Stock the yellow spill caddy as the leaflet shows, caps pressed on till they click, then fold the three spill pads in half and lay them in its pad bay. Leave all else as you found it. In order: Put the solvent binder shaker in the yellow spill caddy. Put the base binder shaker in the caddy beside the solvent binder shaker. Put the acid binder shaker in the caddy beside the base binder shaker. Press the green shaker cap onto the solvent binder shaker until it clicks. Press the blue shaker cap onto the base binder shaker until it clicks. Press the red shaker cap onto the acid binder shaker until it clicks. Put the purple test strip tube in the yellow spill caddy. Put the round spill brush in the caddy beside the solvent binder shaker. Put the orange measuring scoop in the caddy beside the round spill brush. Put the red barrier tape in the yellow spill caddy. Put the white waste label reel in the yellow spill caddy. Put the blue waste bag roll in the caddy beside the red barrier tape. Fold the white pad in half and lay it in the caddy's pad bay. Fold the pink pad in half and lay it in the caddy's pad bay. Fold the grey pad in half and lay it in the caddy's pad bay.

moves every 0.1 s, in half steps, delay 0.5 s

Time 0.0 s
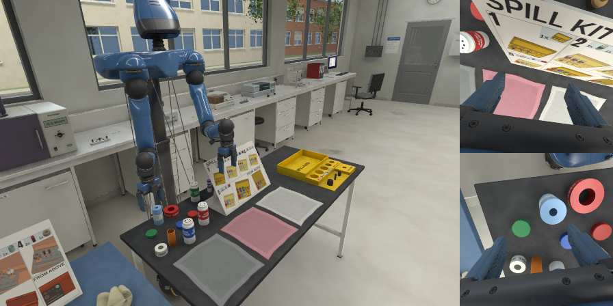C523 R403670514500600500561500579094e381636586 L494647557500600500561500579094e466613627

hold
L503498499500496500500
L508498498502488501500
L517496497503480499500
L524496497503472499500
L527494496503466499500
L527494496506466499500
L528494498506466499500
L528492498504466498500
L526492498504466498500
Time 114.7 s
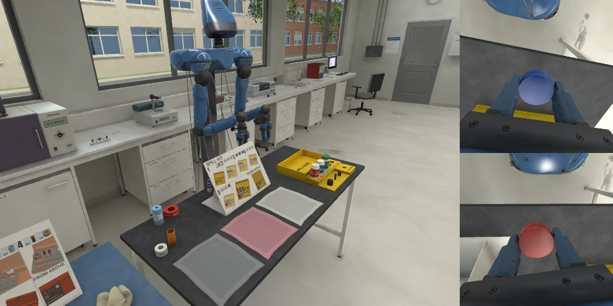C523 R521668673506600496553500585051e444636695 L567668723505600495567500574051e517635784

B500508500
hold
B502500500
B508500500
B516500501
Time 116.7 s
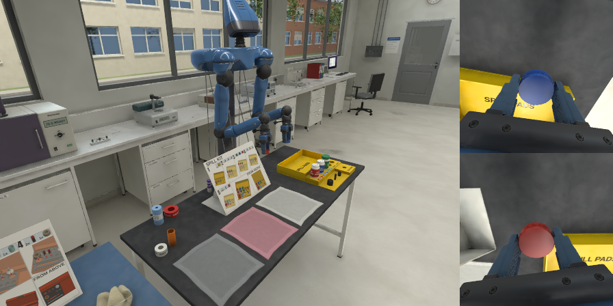C523 R558668658506600497552500585051e481636681 L604668708505600495567500575051e553635772

hold
hold
hold
hold
hold
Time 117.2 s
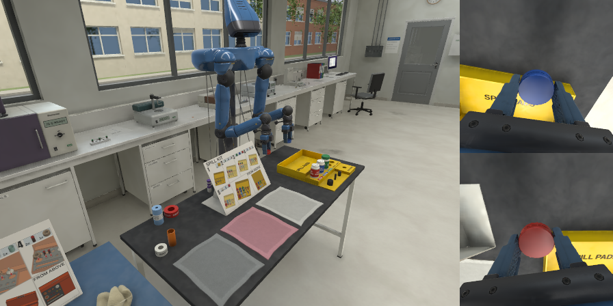C523 R558668657506600496552500585051e483636679 L604668707505600495567500575051e556635770

hold
R508500491 L508500486
R520502477502502501500 L518504469502500501500
R533506464502504504500 L529508450502502504500
R542508455502504504500 L537510436502502504500
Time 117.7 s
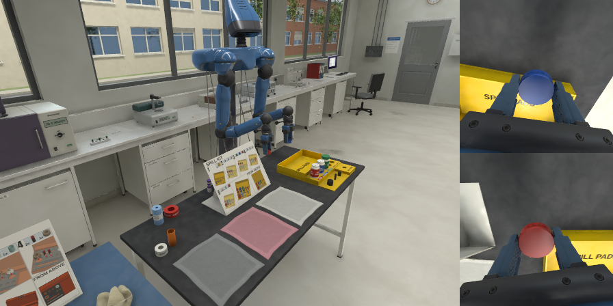C523 R559668657506600497552500585051e483636679 L605668706505600495567500575051e556635770

R544506452502504504500 L539508433504502505500
R543504454501504503500 L538506434
R542504455501504503500 L535502432502502501500
R542502455 L532498430
R543500454500502500500 L530494429500504500500
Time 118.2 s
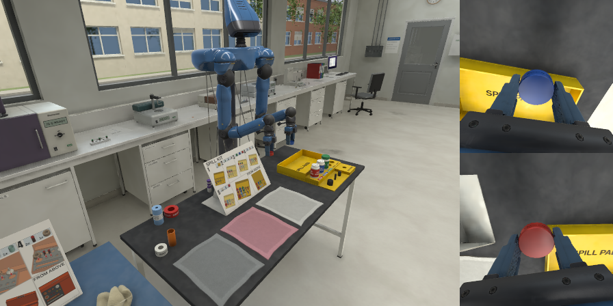C523 R564669651504600498554500584051e489636678 L609669699504600496567500574051e561636763

R545498455 L528494428
R547498456499500502500 L529494427500504500500
R547498456 L531494428500504500500
R547496456500500500500 L530494429499504502500
R547496456 L528494428499504502500
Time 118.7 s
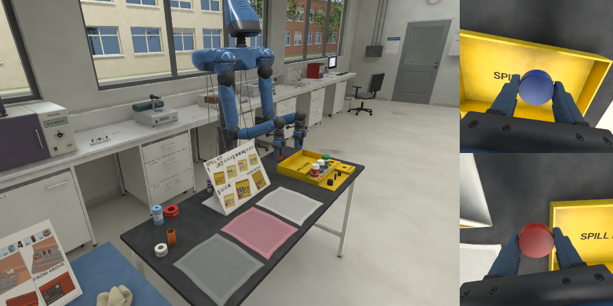C523 R576670638502600499556500583051e505636671 L619670680501600499568500573051e574635745

R545496455500500500500 L528494428500504500500
R544496456 L528494428500504500500
R536496466500500500500 L531494428498504499500
R525498477 L532494430498504499500
R512498488500500500500 L538498434
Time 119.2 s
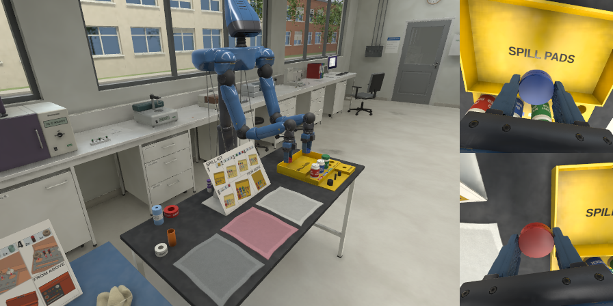C523 R589670626501600499557500582051e519632663 L628669659500600500571500570051e585629727

R502498497 L542502441
L529510462
L513518482
L505514496
hold
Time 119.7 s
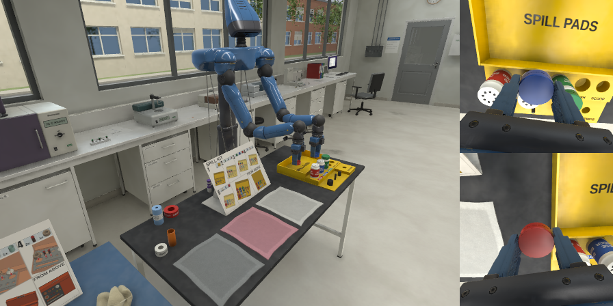C523 R599669616500600500557500582051e530626656 L636668639500600500574500567051e594618710

hold
L500500500
hold
hold
hold
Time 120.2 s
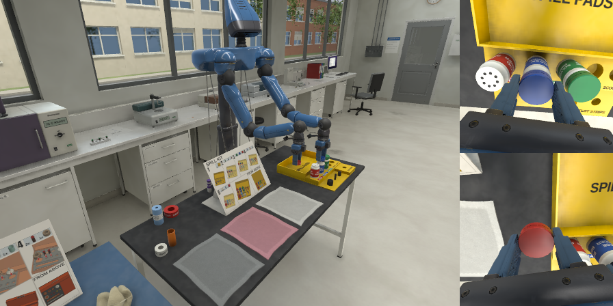C523 R599669616500600500557500582051e531626655 L642671632500600500574500567051e600608700

L500502500
L500504500
L500506500
L500508500
L500508500
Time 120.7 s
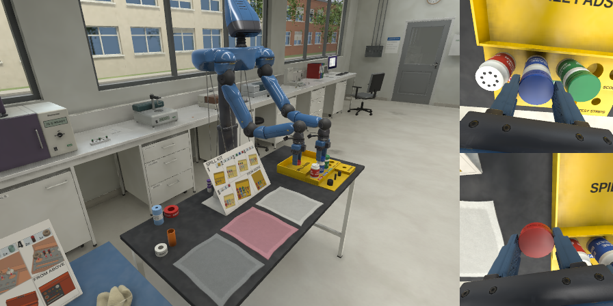C523 R599669616500600500557500582051e531626655 L642671632500600500574500567051e600608700

L500506500
L500506500
L500504500
L500504500
hold
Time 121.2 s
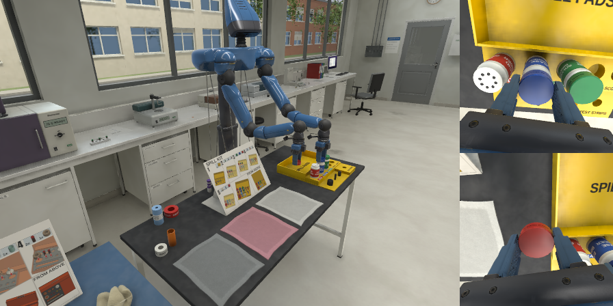C523 R599669616500600500557500582051e531626655 L642673632500600500574500567051e600607700

L500504500
L500504500
L500504500
L500506500
L500508500
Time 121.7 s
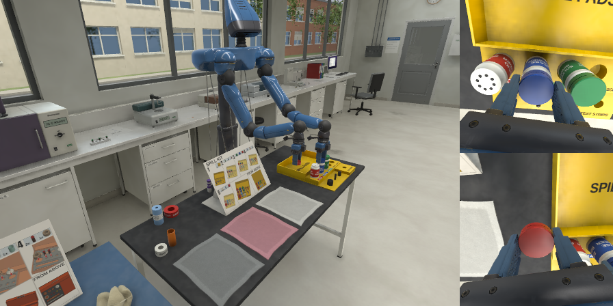C523 R599669616500600500557500582051e531626655 L642675632500600500574500567051e600607700

L500510500
L500512500
L500514500
L500516500
L499518502
L499520502
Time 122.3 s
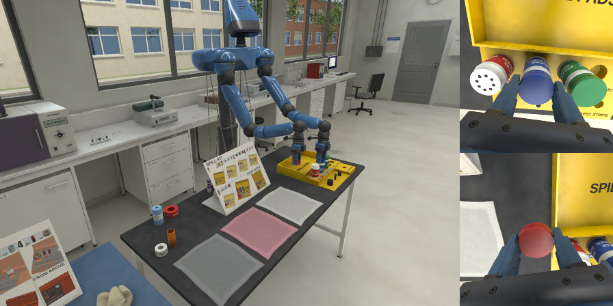C523 R599669616500600500557500582051e531626655 L642675632500600500574500567051e601607699

L500522500
L499524502
L499526502
L500526500
R505502496 L500528500
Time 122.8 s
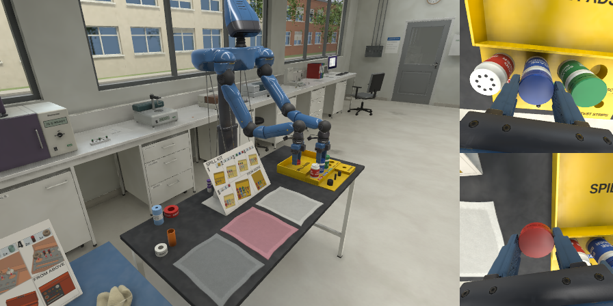C523 R599669617500600500557500582051e531626655 L642675632501600499574500567051e601606699

L500528500
L499530502
L499528502
hold
hold
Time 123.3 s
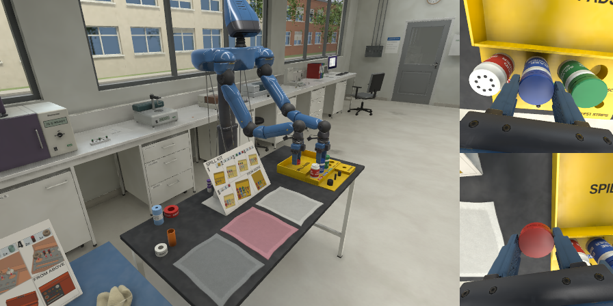C523 R599669617500600500557500582051e531626655 L642675632501600499574500568051e601606699

L499524502
L499522502
L499520502
L499518502
L499514502
L499512502
hold
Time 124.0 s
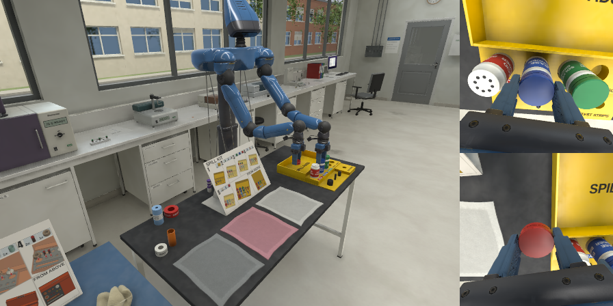C523 R599669617500600500557500582051e531626655 L642676632501600499574500568051e601606699

L499510502
hold
hold
L499508502
L499506502
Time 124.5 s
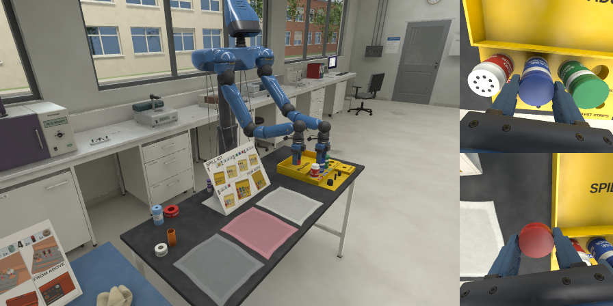C523 R599669616500600500557500582051e531626655 L642676632501600499574500568051e601607699

L500500500
L499496502
L499494502
hold
L498494499
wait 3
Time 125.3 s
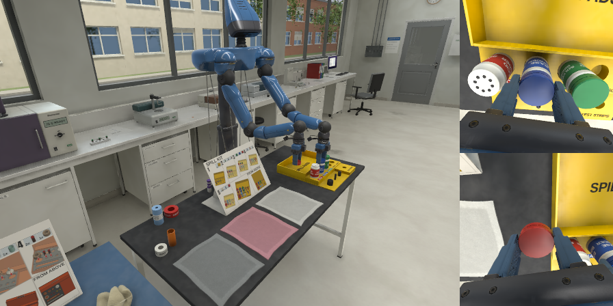C523 R599669616500600500557500582051e531626655 L642676632500600500574500567051e600607700

hold
L499500502
L499502502
L499502502
hold
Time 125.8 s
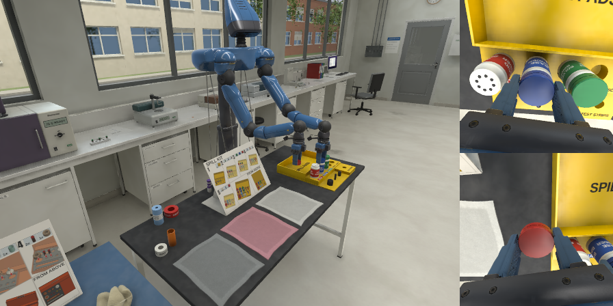C523 R599669616500600500557500582051e531626655 L642675631500600500574500567051e601607699

hold
L500498500500500500512
hold
hold
hold
hold
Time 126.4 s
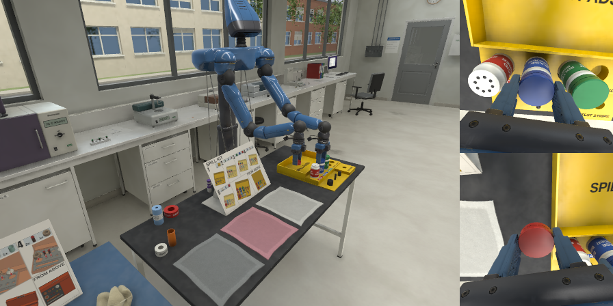C523 R599669616500600500557500582051e531626655 L642676632500600500574500567051e600607700

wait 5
L500498500
L500484500
L499466502
L494460518500498500500
L488462537498496499500
L481474556498494499500
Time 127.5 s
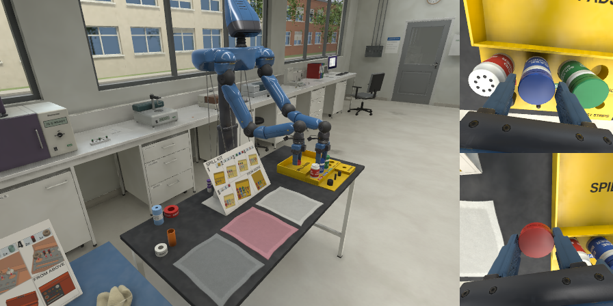C523 R599669616500600500557500582051e531626655 L642676632500600500574500567063e601607700

L474488573498494496500
L470498580498494496500
L470500580498492496500
R509498501 L467500576
R520498502 L463500575498498499500
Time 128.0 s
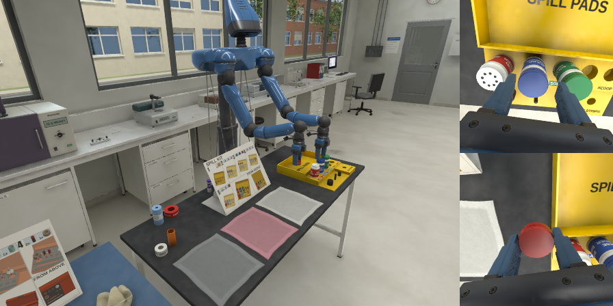C523 R599669616500600500557500582051e531626655 L641668635501600499573500569063e598612704

R536498502 L459500573498498499500
R545500503 L459500573499498497500
R549498503 L459498573499500497500
R549498503 L458500572498500499500
R549496503501500498500 L458500572497498498500
